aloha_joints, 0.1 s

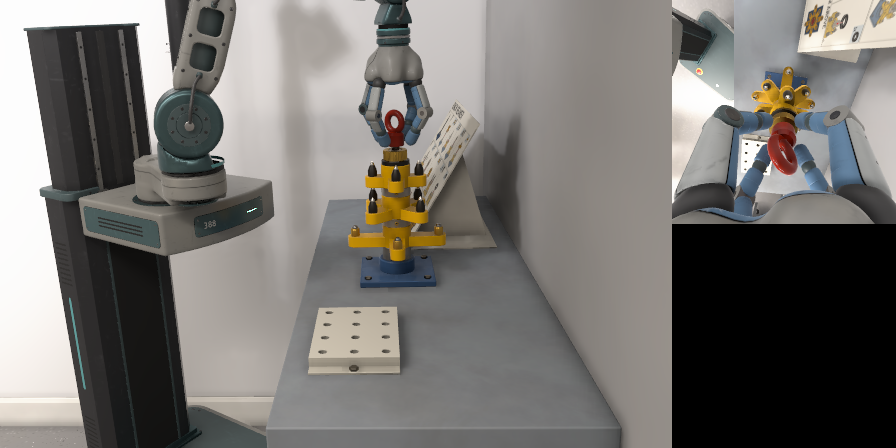R joints 26 -77 10 96 -1 74 54, 439 214 271, 0 0 -100, 100 -4 0, 46, tips 0 -33 157, 32 0 157, 0 32 157, -32 0 157. Torso joints 574. Base. Camera 1111 -841 482, -59 76 -29, 80 60 -4
[0.449, -1.338, 0.175, 1.677, -0.016, 1.287, 0.946, 0.29, 0.000, -0.033, 0.157, 0.032, 0.000, 0.157, 0.000, 0.032, 0.157, -0.032, 0.000, 0.157, 0.574, 0.000, 0.000, 0.000]

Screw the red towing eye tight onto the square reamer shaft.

[0.454, -1.351, 0.174, 1.680, 0.006, 1.283, 0.453, 0.29, 0.000, -0.033, 0.157, 0.033, 0.000, 0.157, 0.000, 0.033, 0.157, -0.033, 0.000, 0.157, 0.574, 0.000, 0.000, 0.000]
